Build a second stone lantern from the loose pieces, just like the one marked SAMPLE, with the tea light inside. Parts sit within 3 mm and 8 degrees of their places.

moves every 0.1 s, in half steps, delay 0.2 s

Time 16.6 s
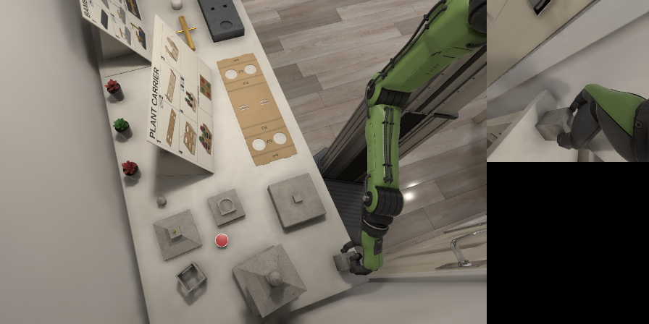C568 R580717265459590485533500406024t515520624i515573625m506544571r490540563e598660366

Rm500500497r500501497
hold
Rm500500497r500501497
R502496500
R502494500
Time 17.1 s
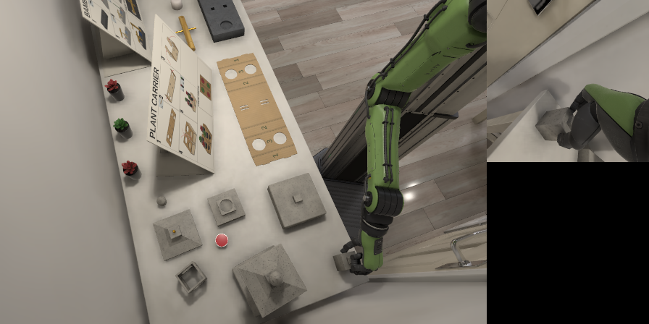C568 R580717265459590485534500406024t515520624i514573625m506544566r490541558e598660366

R500486500m500501498r500501499
R500478500
R502470500
R502468500
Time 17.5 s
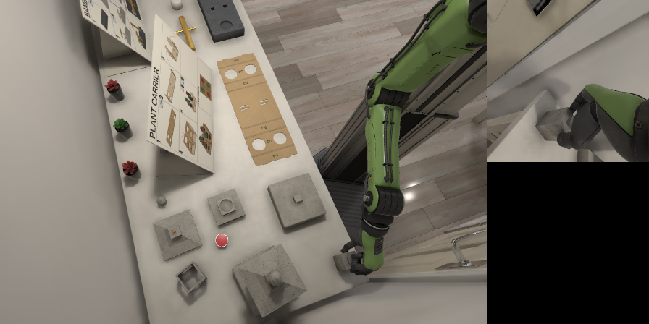C568 R580716265459590485533500406024t515520624i514573625m506544564r490542556e598660366

R500474500
R500486500
R500492500
hold
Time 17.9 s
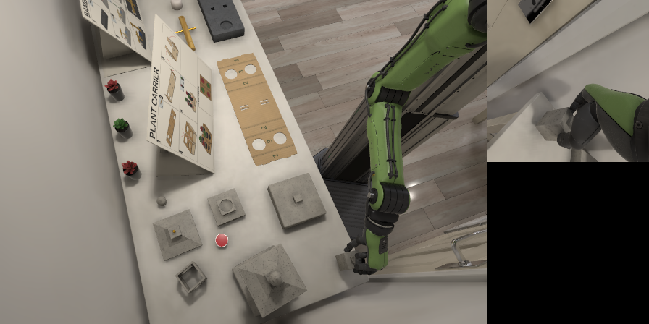C568 R580710265459590485533500406024t515520624i514573625m506545563r490542556e598660367

hold
hold
E493500
E473501
E443502
